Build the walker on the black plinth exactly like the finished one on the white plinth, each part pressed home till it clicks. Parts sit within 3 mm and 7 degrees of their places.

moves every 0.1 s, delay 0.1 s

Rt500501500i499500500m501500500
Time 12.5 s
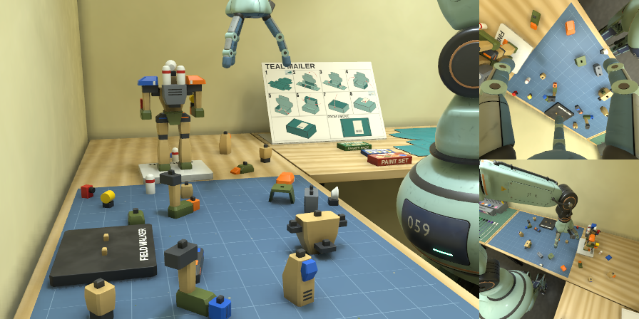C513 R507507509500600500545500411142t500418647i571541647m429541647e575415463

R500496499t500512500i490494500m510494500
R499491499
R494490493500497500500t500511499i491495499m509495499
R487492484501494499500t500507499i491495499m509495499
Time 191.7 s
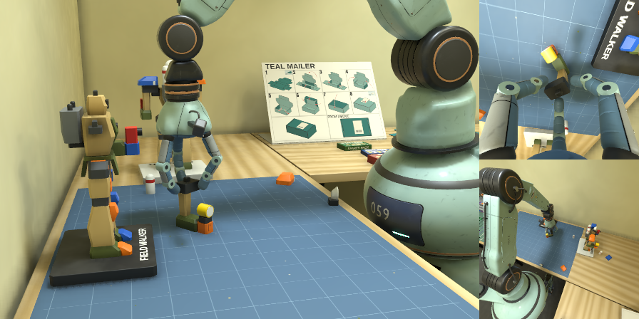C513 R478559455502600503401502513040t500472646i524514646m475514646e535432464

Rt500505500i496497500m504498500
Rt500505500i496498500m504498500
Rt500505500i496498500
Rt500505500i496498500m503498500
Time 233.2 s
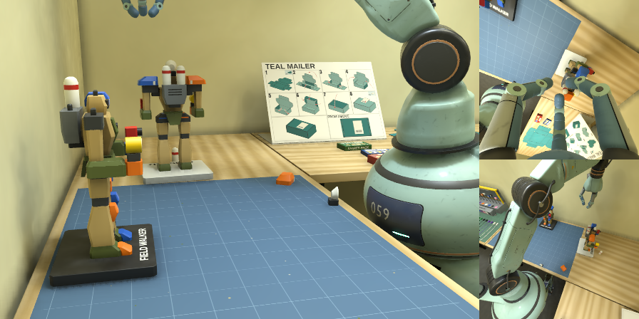C513 R451482522503600497493503600025t500480647i518510647m483511647e529437496

R505521555502519498500
R505525554502519498500
R505530551502518499500
R505536549502517499500
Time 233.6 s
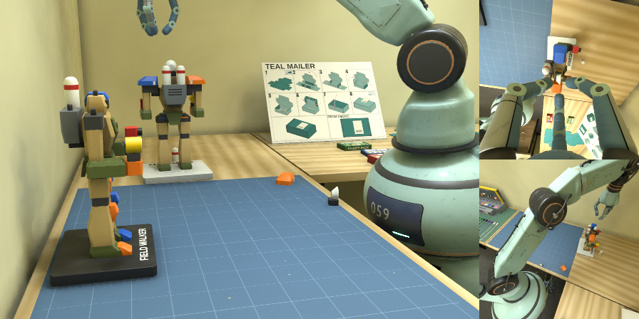C513 R454495548505600498525501597025t500480647i518510647m483511647e526444507

R505541544501515499500
R504545539501514499500
R503549534502512499500
R502553529502510500500
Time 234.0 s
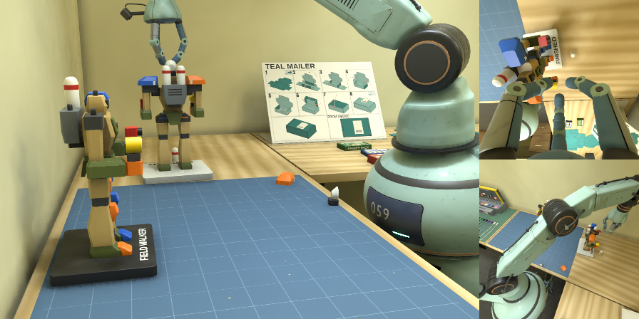C513 R456516565507600498544499590025t500480647i518510647m483511647e524452517

R502555523501508500500
R501557518501506500500
R501559513501504500500
R500557509501503500500
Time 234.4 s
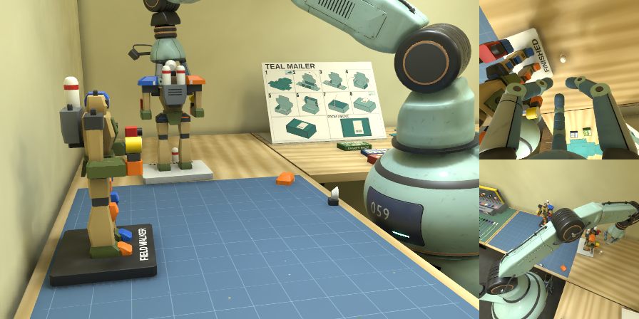C513 R457541572507600498552498585025t500480647i518510647m483511647e521460522

R500551505
R500544502
R500531500
R499518500
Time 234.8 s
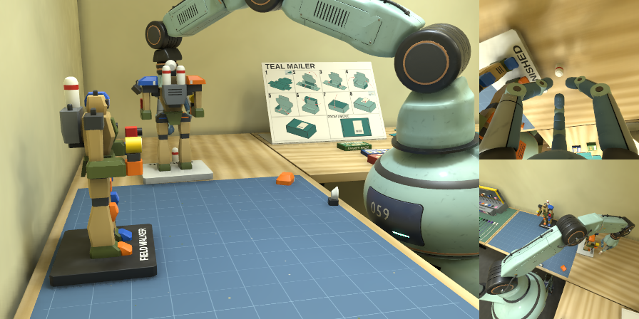C513 R457558573507600499552497585025t500480647i518510647m483511647e519468524

R500508500
hold
R500500500
R500500500
R500501500t500496500i503502500m497501500
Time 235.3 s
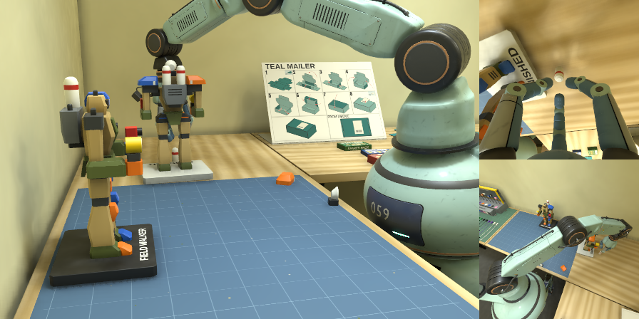C513 R457560573507600499552497585025t500480647i518510647m483511647e518469524

R500505500500501500500
R501511499m497501500
R501516499501500500500
R501519500
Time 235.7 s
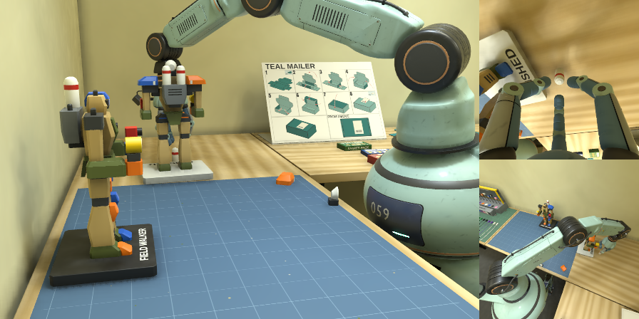C513 R457565573507600499553497585032t500476647i520512647m480512647e518470525

R500518500
R500514500
R500507500
hold
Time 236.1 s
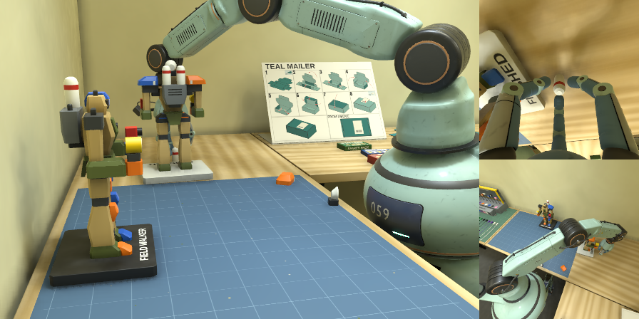C513 R457570573507600500553497585032t500476647i521512647m479512647e517473525

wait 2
Rt500505500i495497500m504498500
hold
Rt500505500i495497500m504498500
Rt500506500i495497500m505497500
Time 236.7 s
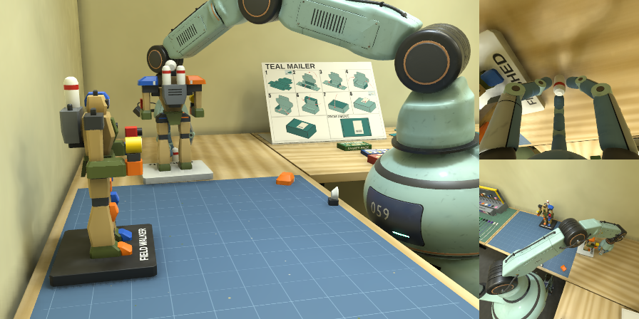C513 R457570573507600500553497585024t500480647i517510647m482510647e517473525

Rt500505500i495497500
Rt500505500i495497500m505497500
Rt500502499i496498498m503498499
Rt500507496i490494494m509495495
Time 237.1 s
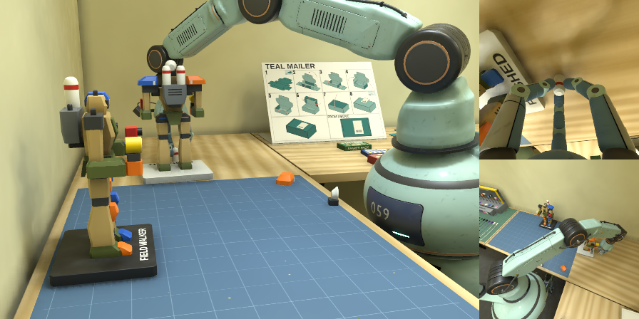C513 R457570573507600500553497585017t500484647i514508648m485509648e517473525

Rt500512494i484491490m515491491
Rt500513493i483490489m517491489
R500497500
R500491500i484491490m516491490
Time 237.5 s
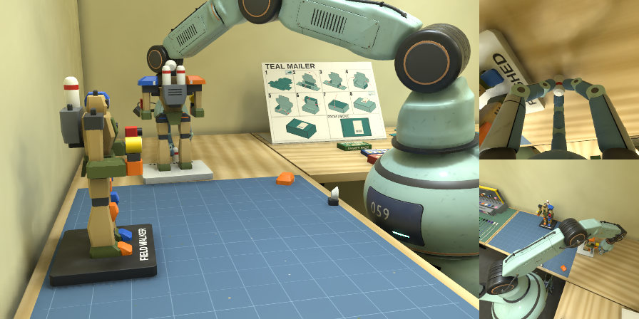C513 R457570573507600500553497585014t500485646i513507647m486508646e517473525

R500480500m516491491
R500467500
R500455500
R500447500
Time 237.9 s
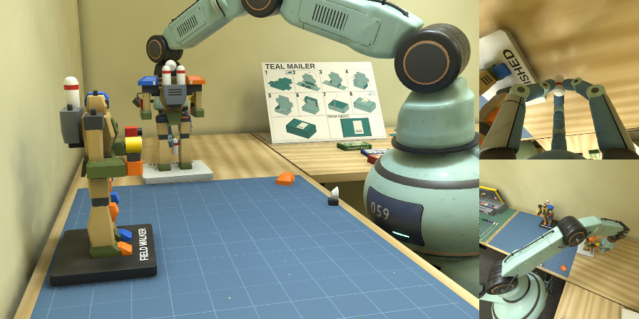C513 R457558573507600500553497585014t500485646i513507646m486508646e519466523

R500443498500499500500
R500441495500498500500
R500441490500496500500
R499442486499493500500
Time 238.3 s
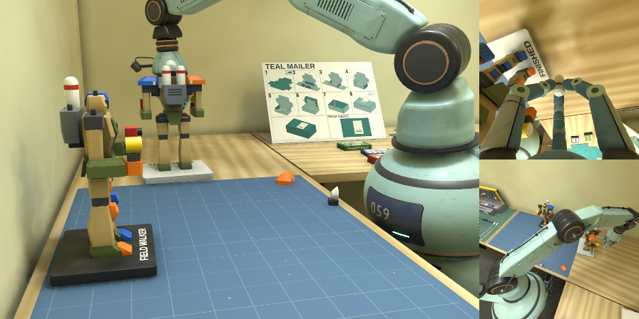C513 R457530571506600500550497587014t500485646i513507646m486508646e523456520

R499443481499490500500
R499446477499488500500
R498450471499485500500
R497453465499482500500
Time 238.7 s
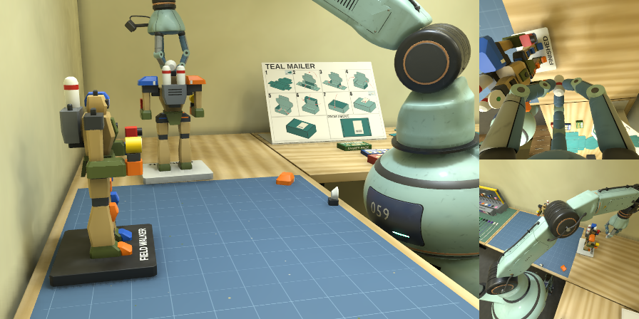C513 R456506560505600500533498594014t500485646i513507646m486508646e526448514

R497456459498479500500
R497462455498476500500
R496468451499474501500
R496473448499473501500
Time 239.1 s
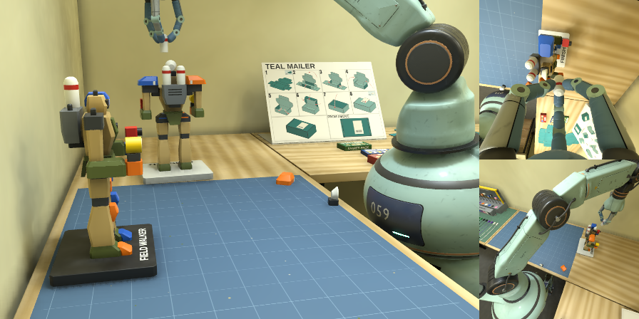C513 R454489541504600501498500600014t500485646i513507646m486508646e529440503

R496477445498472501500
R495482444498471501500
R495487443499470501500
R495490441499469501500
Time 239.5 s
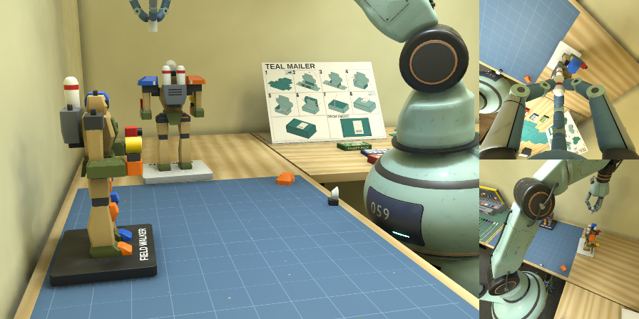C513 R452480516503600501455501589014t500485646i513507646m486508646e532433491

R495493441499469501500
R495497441499469500500
R495500441499469500500
R495502441499469501500
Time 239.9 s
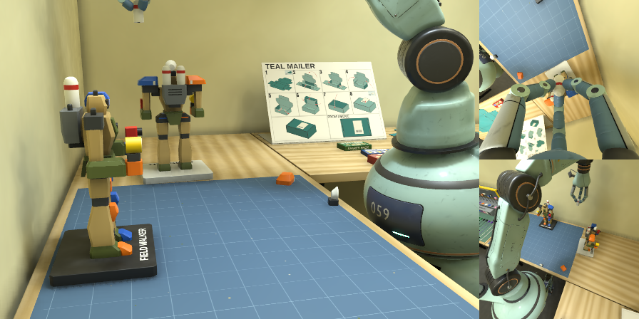C513 R450478493502600501422501563014t500485646i513507646m486508646e533432481

R495504441499469501500
R496507441499470501500
R495510441499470501500
R495511442500470501500
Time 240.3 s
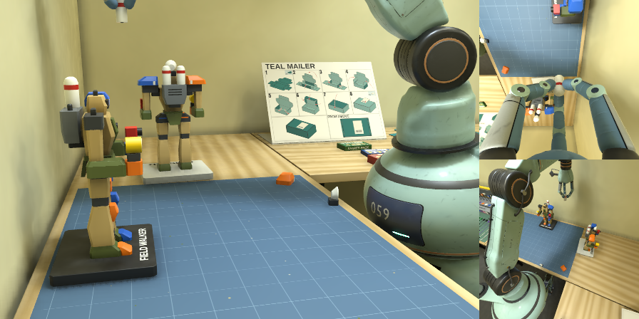C513 R447481467500600501402500520014t500485646i513507646m486508646e532433471

R495513443500470501500
R495515442500470501500
R495518443500470501500
R495521444500471501500
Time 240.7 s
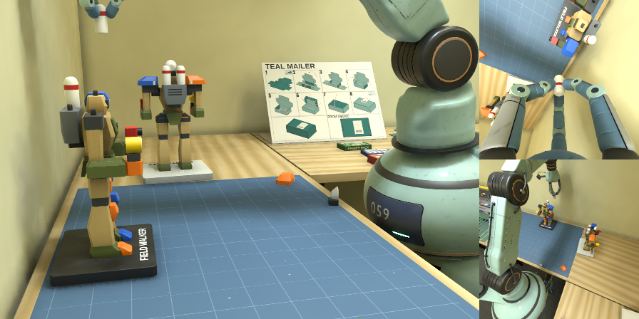C513 R444488438498600501405499469014t500485646i513507646m486508646e528439460

R496523447500473501500
R496525452501475501500
R497526463500480501500
R498526477500487501500
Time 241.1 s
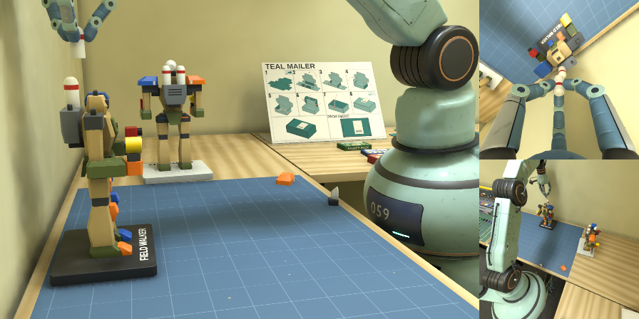C513 R443498419497600502421498438014t500485646i513507646m486508646e524448450

R499522490500494501500
R499518497
R499512499
R500505500
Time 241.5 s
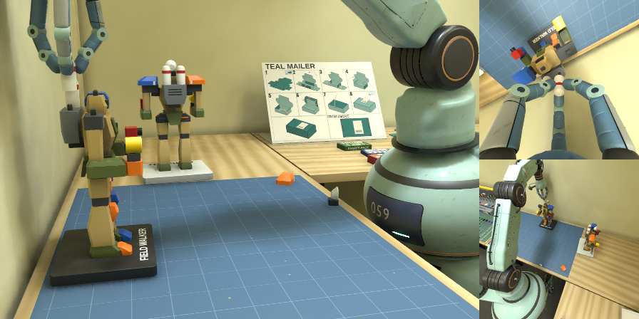C513 R442507415496600502427498432014t500485646i513507646m486508646e524449449

hold
hold
hold
R499502501500500499500
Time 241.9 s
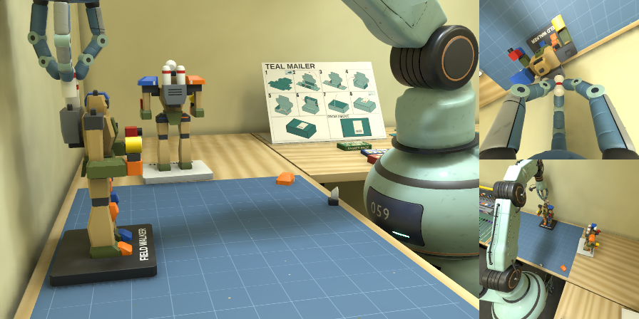C513 R442507415496600501427498432014t500485646i513507646m486508646e524449449

R499504501m516492491
R499505500
R500505500
R500506500
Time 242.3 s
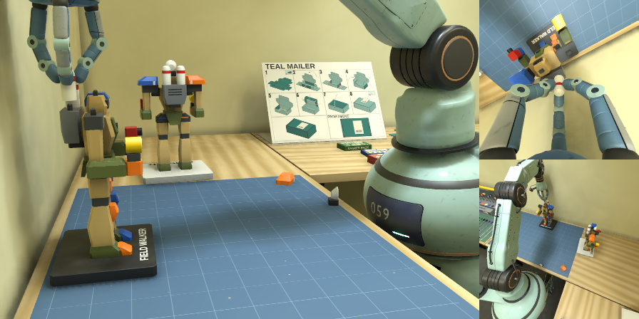C513 R442509415496600501427498432014t500485646i513507646m486508646e524449449

R500506500
hold
hold
hold
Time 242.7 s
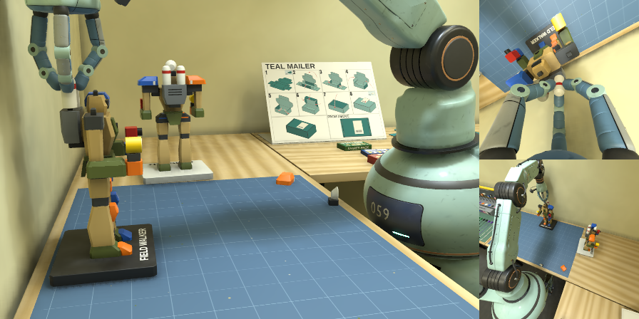C513 R442511415496600501427498432014t500485646i513507646m486508646e524449449

R500501500t500519489i476486483m524487484
R500504500t500524485i470483476m530484477
R499507500t500524485i470482476m531483477
R499507499m531483476
R499509499i470482476
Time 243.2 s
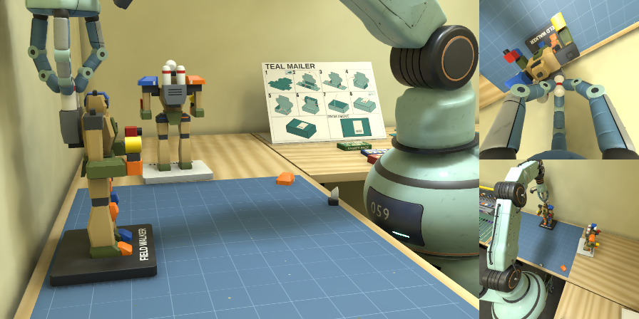C513 R442512415496600501427498432013t500487645i512507646m487508646e523449449

R498511499
R498513499
R498514499
hold
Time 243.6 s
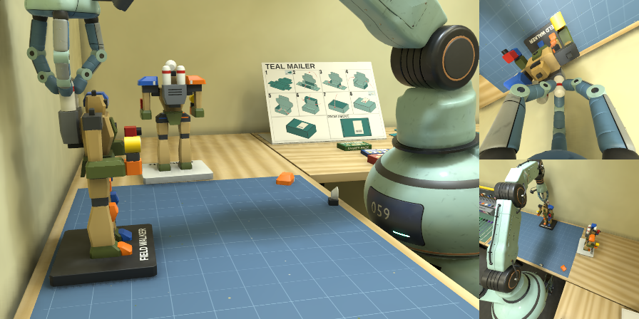C513 R441513415495600501427497432013t500487645i512507646m487508645e523450449

R498514499
R498515499
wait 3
R498500499t500512494i483490490m517490491
R499498499t500501500i499500500m501500500
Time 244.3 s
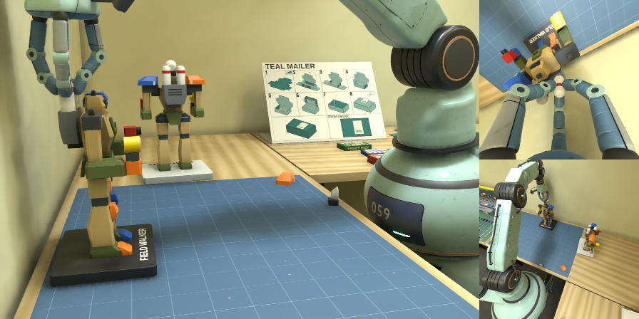C513 R441512415496600501427498432013t500486645i513507646m486507646e523451449

Rt500499500i501501500m499502500
R500499500t500498499i502502500m498502500
R499499500
R499498500
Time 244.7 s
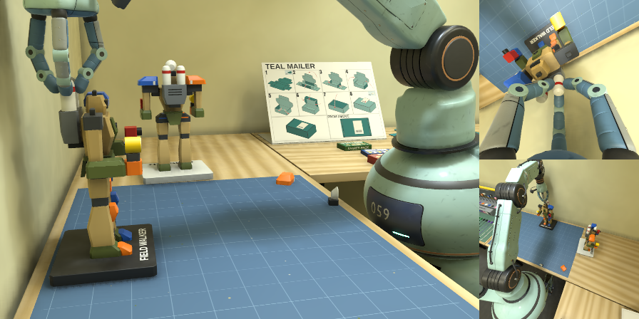C513 R441512414496600501427498432019t500482646i515508646m485509646e523451449

R500494500
R502488502t500502499
R508483509500499500500
R515480518500498500500i502501500
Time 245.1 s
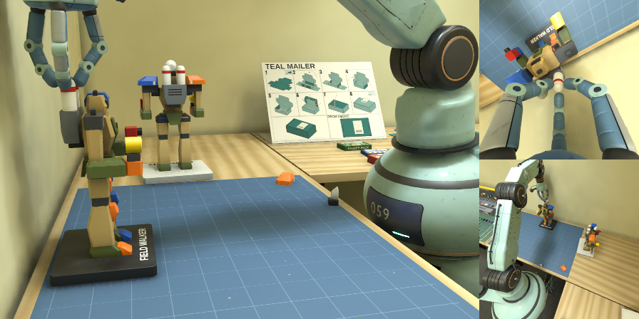C513 R442508415496600501427498432019t500483645i515508646m484509646e525448450

R525485530500497499500t500498501i502502500m499501500
R532493540500496499500i502502500m498501500
R534501546500496499500t500497501i502501500
R534506548501496499500t500498501
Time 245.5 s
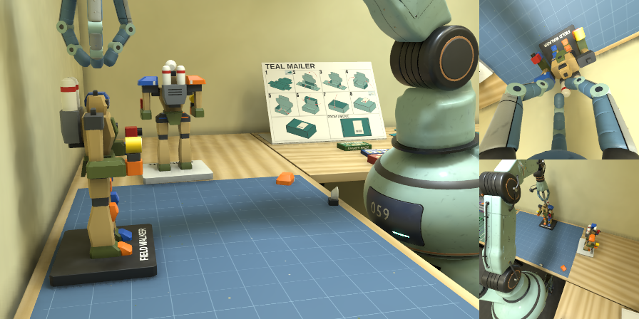C513 R455503432497600501431498428023t500481646i517510646m483510646e539430460

R532510548501496499500m499500501
R531512549501496499500
R530514549501495499500
R529515549500495499500
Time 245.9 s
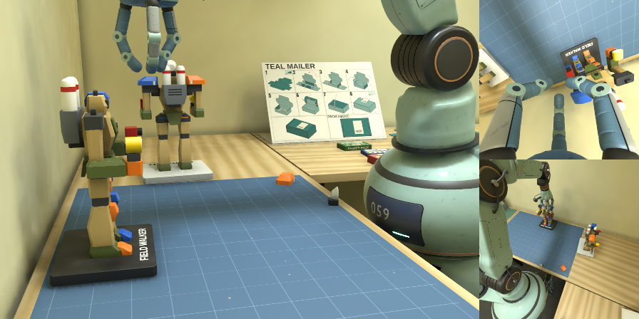C513 R468508451497600501435499424025t500480646i518510646m482510647e553420468

R527516550500496499500
R526517550501496499500
R525518550501496499500
R524518551501496499500
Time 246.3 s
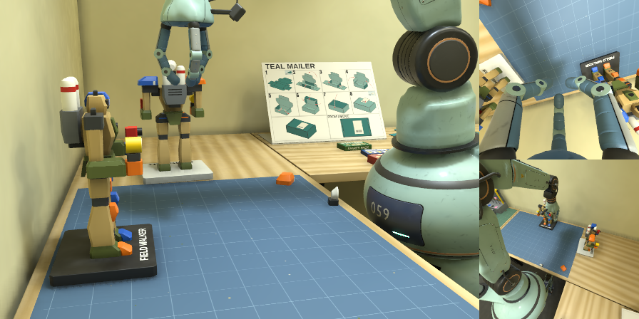C513 R481515473498600500441499420025t500480646i518510646m482510647e562416473

R523519551501496499500
R522520551501496499500
R521521552501495499500
R519522552501495499500
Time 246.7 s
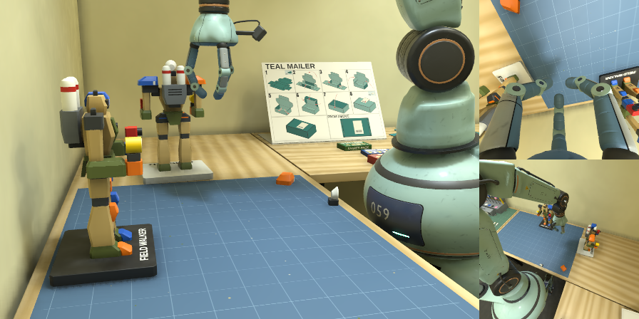C513 R491524495498600500446499416025t500480646i518510646m482510647e563415477

R518523553501496499500
R517523553501496499500
R517523553501496499500
R516524553501496500500
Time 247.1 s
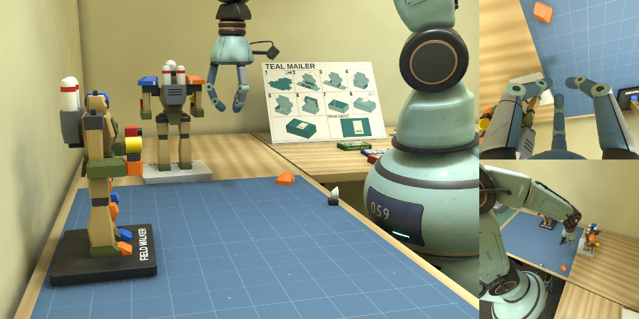C513 R500534518500600500452500412025t500480646i518510646m482510647e558417485

R514524552501496500500
R512525553501496499500
R511526553501496499500
R510527552501496500500
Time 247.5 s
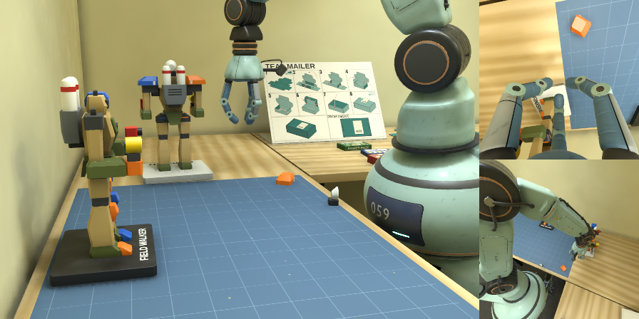C513 R507546544500600500458500409025t500480646i518510646m482510647e550423499

R509529552501496500500
R507529550502497499500
R505529544501497499500
R503526535501497500500
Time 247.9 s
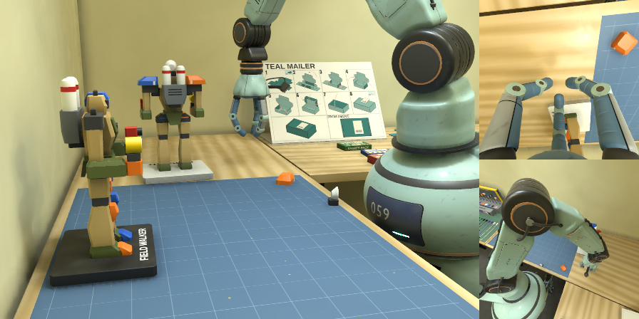C513 R511557563501600500462501407025t500480646i518510646m482510647e544432516

R502521523
R500515511
R499507503
hold
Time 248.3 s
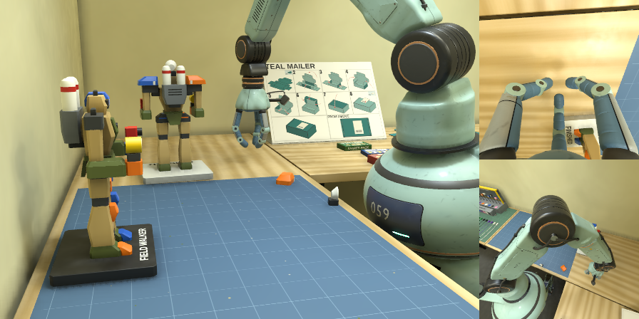C513 R512565572501600501464501407025t500480646i518510646m482510647e542437522

R500500500
hold
hold
B500503500
B501508500
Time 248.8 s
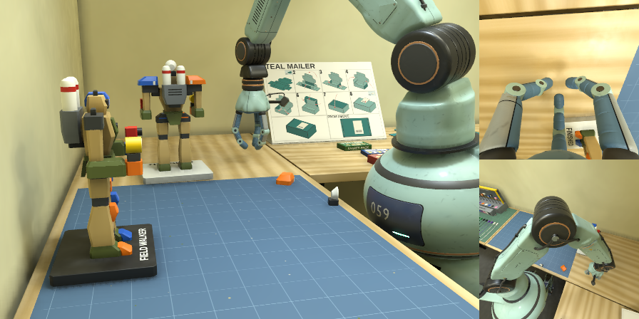C513 R512565571501600501464501407025t500480646i518510646m482510647e542437521

B502513500
B502518500
B502523500
B503527500
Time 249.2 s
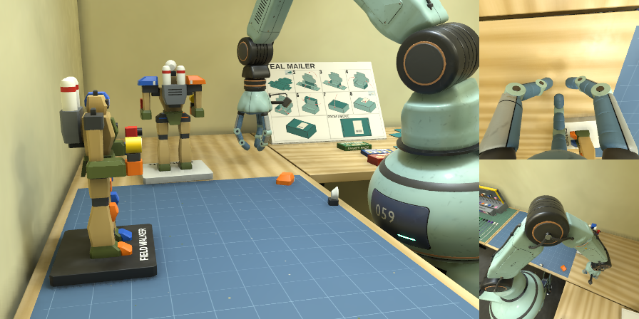C513 R514565566501600501464501407025t500480646i518510646m482510647e544437514

B503531500
B503533500
B504534500
B504535500
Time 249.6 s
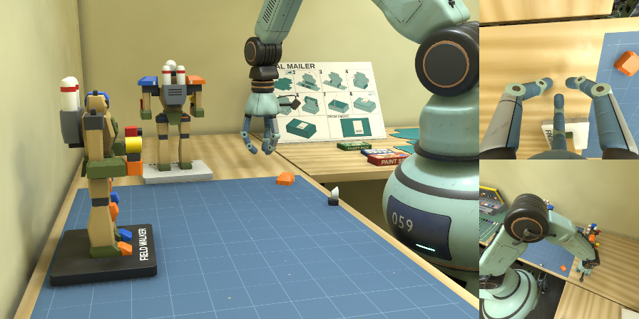C513 R520565551501600501464501407025t500480646i518510646m482510647e550437501

B504536500
B504536500
B503534500
B503531500
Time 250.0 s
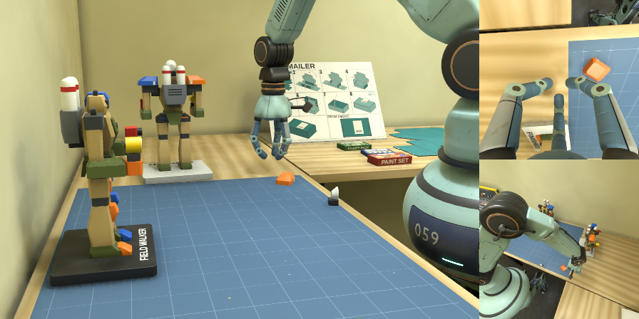C513 R525565538501600501464501407025t500480646i518510646m482510647e555437486

B503527500
B503524500
B502519500
B501514500
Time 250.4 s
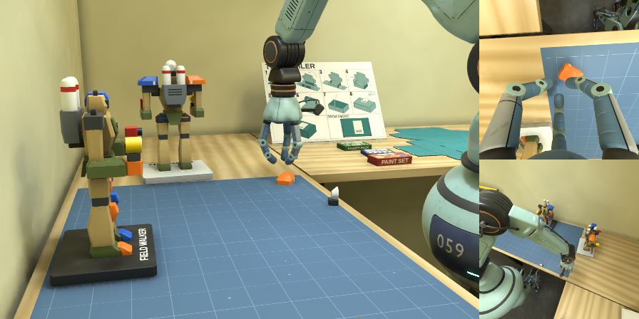C513 R529565527501600501464501407025t500480646i518510646m482510647e559437476

B501509500
hold
hold
hold
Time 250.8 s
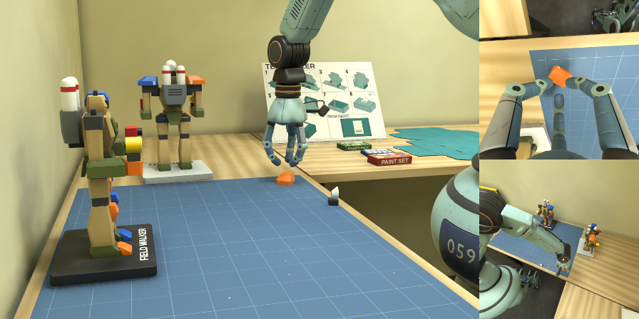C513 R530565523501600501464501407025t500480646i518510646m482510647e560437474

hold
hold
Rt500495500i504503500m496503499
Rt500485500i513508500m488508499
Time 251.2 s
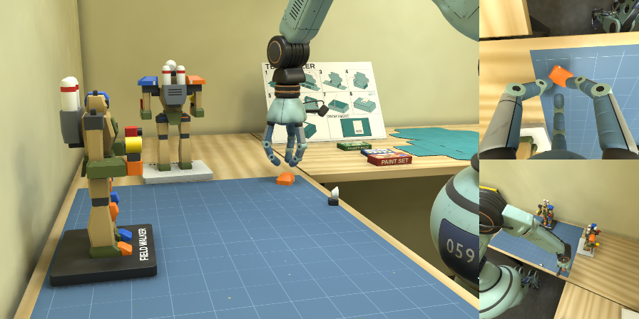C513 R530565524501600501464501407027t500479646i518511646m481510647e560437474

Rm488507500
hold
Ri504502500
hold
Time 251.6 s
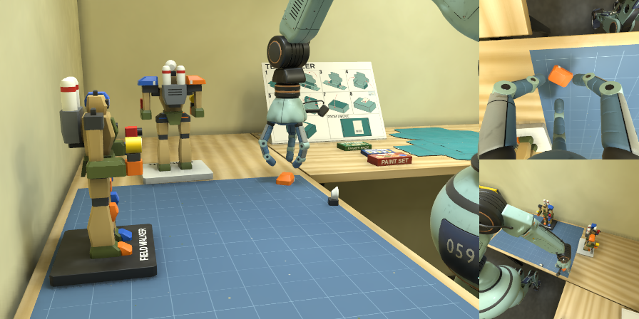C513 R530565524501600501464501407053t500465646i530517646m470517647e560437474

R500501500
R500505500
R500510499
R500516499499500501500
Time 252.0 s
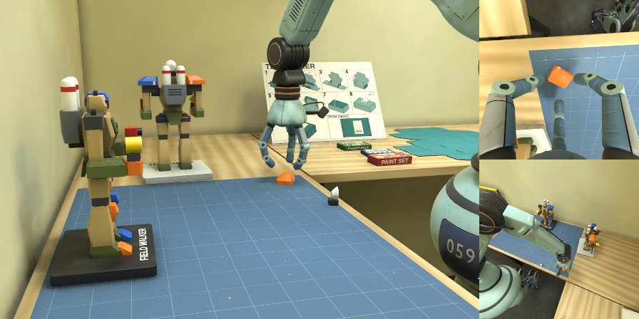C513 R530567524501600501464501407054t500465646i530518646m470517647e559438475

R501520499
R501518500
R500514500
R499508500
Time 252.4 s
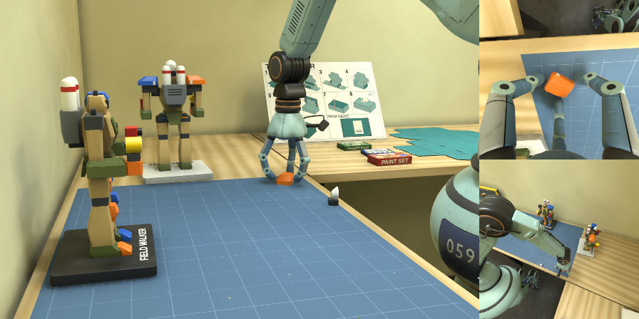C513 R530575523500600500464500407054t500465646i530518646m470517647e557443478

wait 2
Rt500504500i496498500m504498500
Rt500505500
Rm504497500
Rt500505500i496498500m504497500
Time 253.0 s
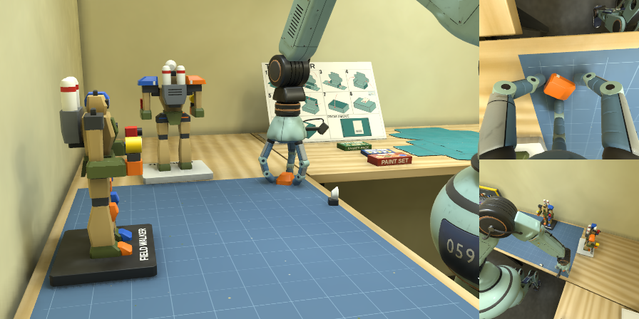C513 R530575523500600500464500407048t500469646i528516646m473516647e556443478

Rt500504500i496498500m504497500
Rt500504500i496498500m504498500
Rt500499500i496498500m505498500
Rt500503499i497498499m504498498
Rt500506498i493496497m508496497
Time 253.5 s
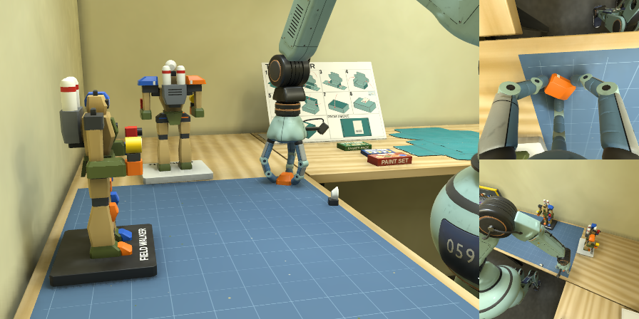C513 R530575523500600500464500407041t500471647i525514647m476514647e556443478

Rt500510497i489494495m511494495
R500499500
R500495499t500508497
R499489498
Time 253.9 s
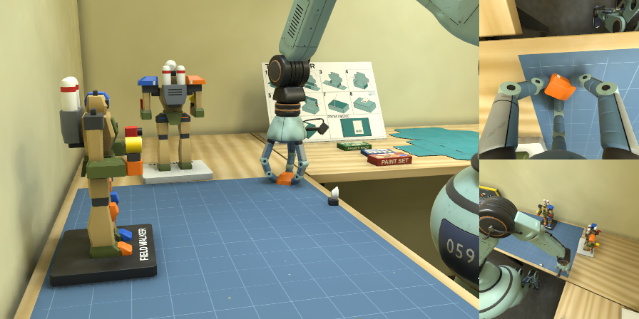C513 R530575523500600500464500407038t500474646i524514646m476513646e557442478

R494480491500499500500
R488472482500497500500
R482467472500496500500
R477466464499495500500
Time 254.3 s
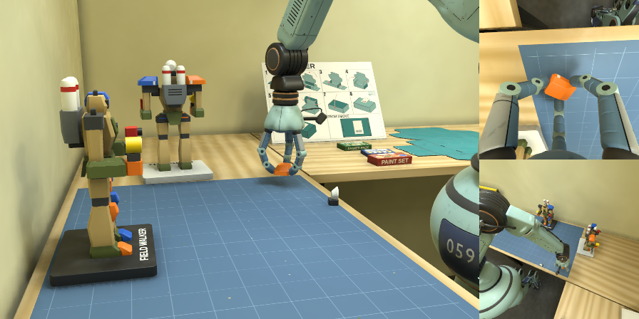C513 R527565518500600501467500406038t500474646i524514646m476513646e559435469

R474466461499494499500
R473466460500494499500
R473468459500494500500
R473469457499494500500
